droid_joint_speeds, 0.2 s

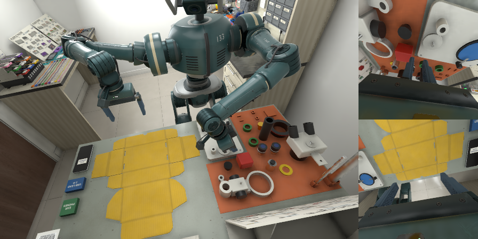R joints 1 109 15 123 -65 92 -144, 321 -358 246, 0 0 -100, 0 -100 0, 110. L joints 98 -4 -112 75 -82 98 -15, 450 16 83, 0 47 -88, -100 0 0, 22. Torso joints 403. Base. Camera 802 -174 667, -69 0 -73, 15 98 -14

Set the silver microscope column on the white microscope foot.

[0.05, -0.04, -0.03, 0.01, -0.02, 0.03, 0.00, 0.00, 0.00, -0.01, 0.00, 0.00, 0.00, 0.01, 0.01, 0.80, 0.000, 0.125, 0.069, 0.00]
